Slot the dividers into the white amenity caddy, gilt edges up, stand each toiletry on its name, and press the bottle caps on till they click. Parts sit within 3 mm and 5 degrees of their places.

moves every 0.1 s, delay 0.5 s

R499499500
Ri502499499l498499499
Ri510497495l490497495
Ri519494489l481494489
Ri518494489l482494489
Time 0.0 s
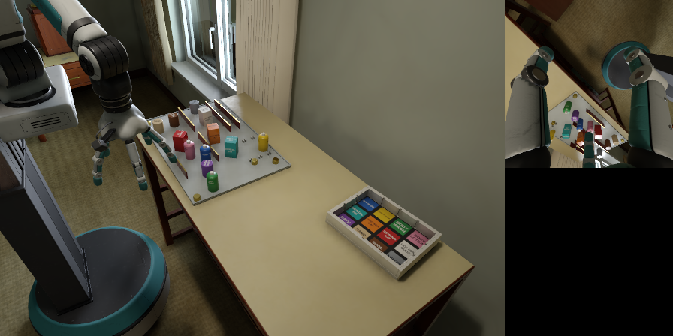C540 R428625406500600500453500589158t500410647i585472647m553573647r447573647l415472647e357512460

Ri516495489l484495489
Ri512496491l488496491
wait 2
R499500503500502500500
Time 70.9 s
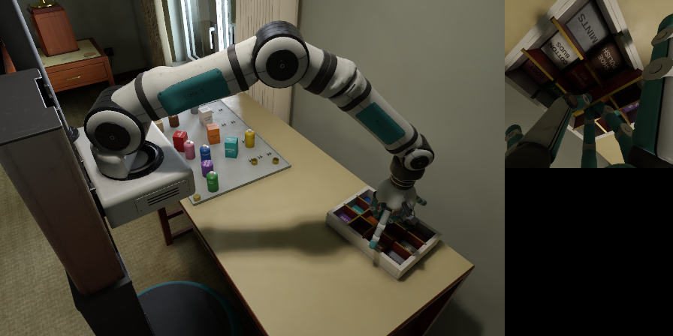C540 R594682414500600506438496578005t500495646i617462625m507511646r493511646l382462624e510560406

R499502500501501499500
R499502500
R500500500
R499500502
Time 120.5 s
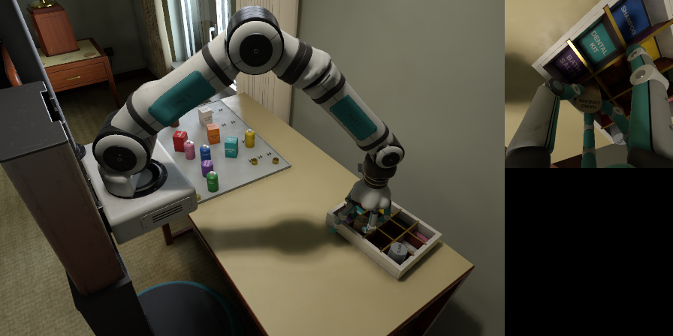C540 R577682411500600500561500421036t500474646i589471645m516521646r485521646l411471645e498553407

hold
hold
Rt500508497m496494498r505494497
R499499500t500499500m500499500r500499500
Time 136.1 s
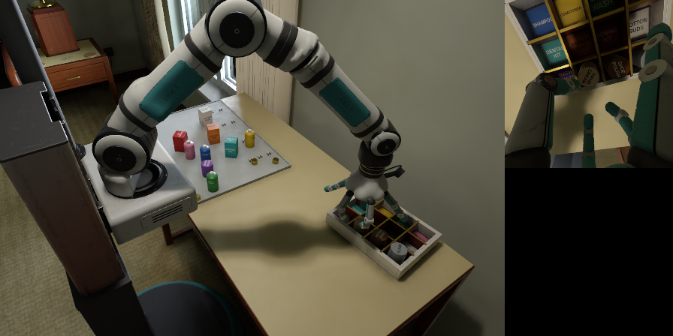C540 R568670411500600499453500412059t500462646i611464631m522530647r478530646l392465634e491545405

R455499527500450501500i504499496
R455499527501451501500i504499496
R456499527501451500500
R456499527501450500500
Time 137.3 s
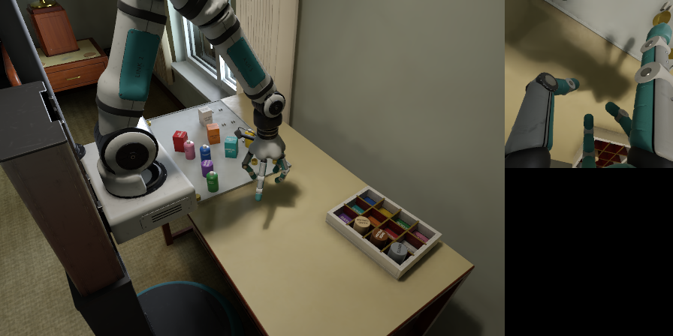C540 R504669450501600500596499528059t500462646i610465632m522530647r478530646l388464629e453524418

R448500532501458501500
R452501529501465501500
R463503523501478501500
R475504516501490501500
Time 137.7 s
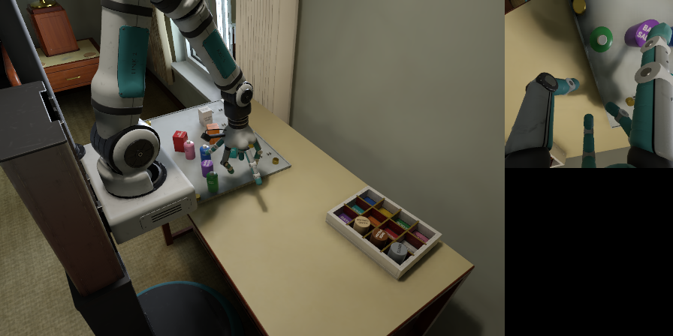C540 R482669463501600499552500586059t500462646i610465632m522530647r478530646l388464629e444522420

R488506508501497501500
R496506502
R500504499
R500502499
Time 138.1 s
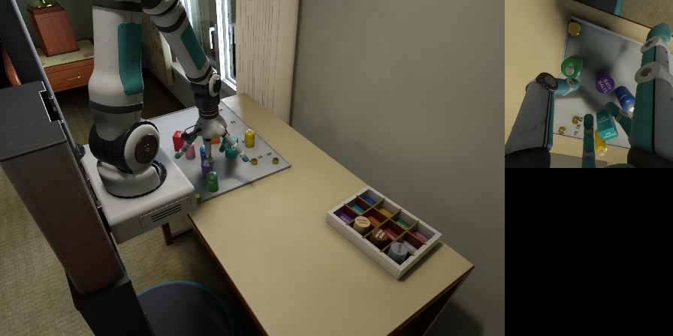C540 R463670474501600500505500600059t500462646i610465632m522530647r478530646l388464629e439522423

R500501499
hold
hold
hold
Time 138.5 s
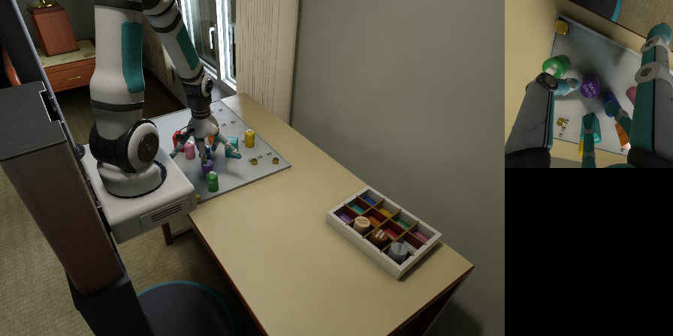C540 R459672478500600500500500600059t500462646i610465632m522530647r478530646l388464629e438523427

hold
R501499498
hold
R501500498
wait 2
R500499499
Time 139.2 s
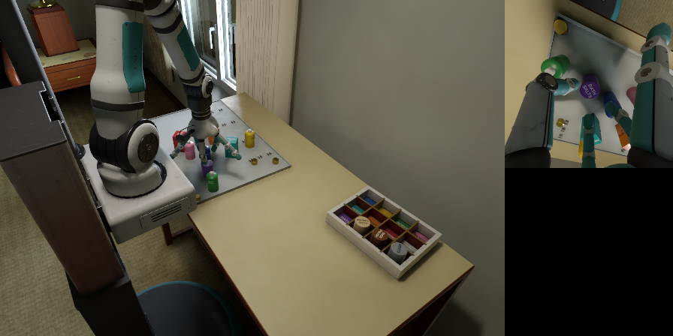C540 R459673478500600501500499600059t500462646i610465632m522530647r478530646l388464629e439523428

R500505500t500503500i503499497m498497500r502498500
R499515501499499500500t500506500m496495500r504495500
R499521502t500509500m494492500r506492500
R499521501t500511500m493491500r507491500
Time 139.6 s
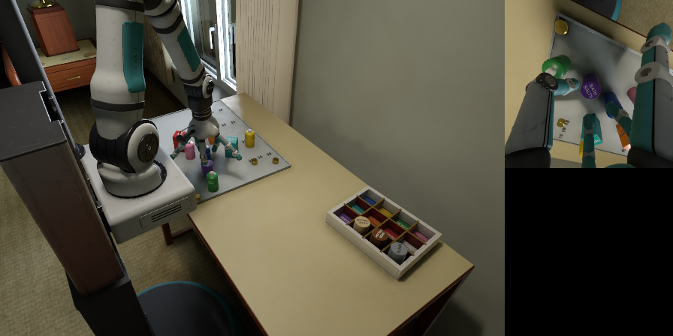C540 R459673477500600501500499600059t500462646i610465632m522530647r478530646l388464629e439523428

R500516499t500502499m498498499r501498499
R500510499t500508497i501499499m496494497r504494497l503501503
R500505499t500504499i502499498m498497499r502498499l500499500
Rt500510497i500500499m495492498r505493498l504501503
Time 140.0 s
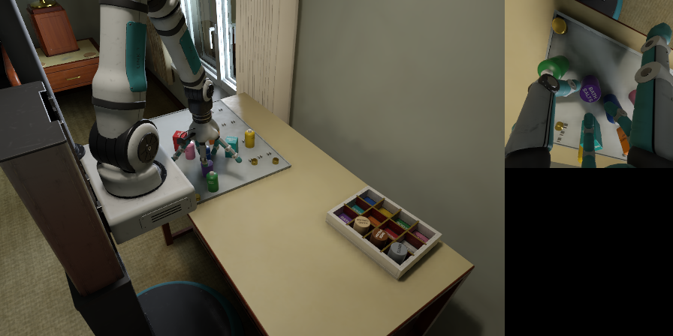C540 R459677478500600499499501600051t500466646i610465632m520527647r480527646l388464629e440525432

Rt500515493i497501503m492488495r508489495l505502504
Rt500517492i494502505m491487493r509487494l506502505
Ri494502505l506502505
Ri495502504l506502505
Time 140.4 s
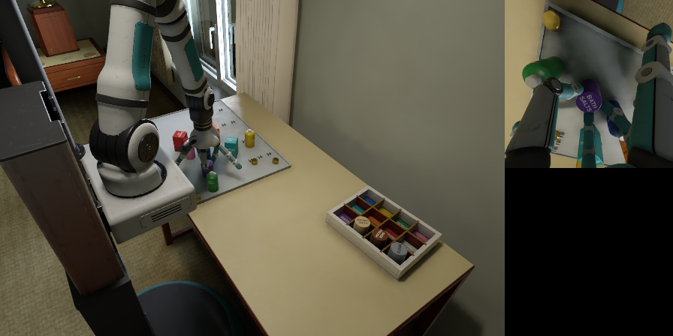C540 R459684478500600499499501600038t500473645i610464632m516522646r484521645l388464630e443528439

Ri495501503l506502504
R500496498i497501502l506502504
R501488498i498501502r509488493l506502504
R507480495i495502503l507502504
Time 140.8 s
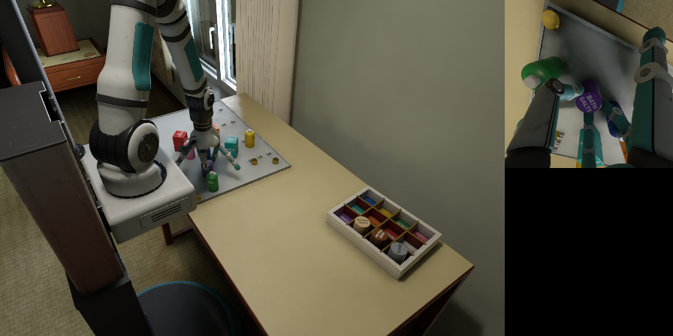C540 R459684478500600500499500600035t500474646i605466636m515521646r485520646l394466635e443528439

R518475489500501500500i497501502
R532475482500502500500i500499500
R546479476500503500500i505498497l504501502
R554485472500504500500
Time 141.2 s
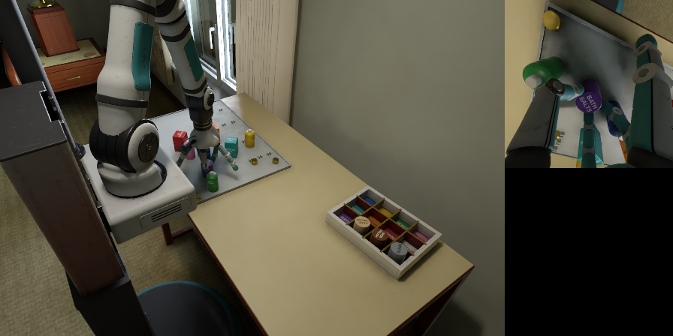C540 R459683478500600500499500600035t500474646i600467640m515521646r485520646l401468640e443528439

R557489470500504500500
R557492470500504499500l502501501
R557494469499504499500
R557495469499505499500
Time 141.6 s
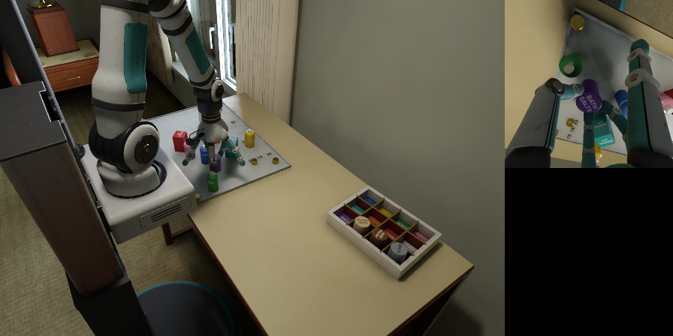C540 R469673473500600500501500600035t500474646i596469643m515521646r485521646l407469643e442524428

R558495469499505499500
R558495469499505499500
R558495469500505499500
R558495469500505499500
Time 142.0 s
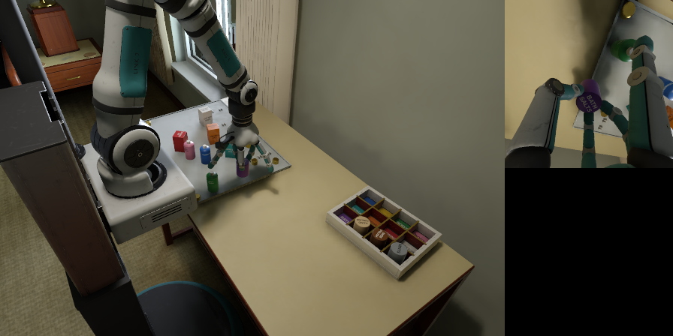C540 R493669461499600501507499600035t500474646i598468641m515521646r485521646l410470645e448523421

R558495470499505499500
R557495470499504499500
R557496470499504499500
R556496470500504499500
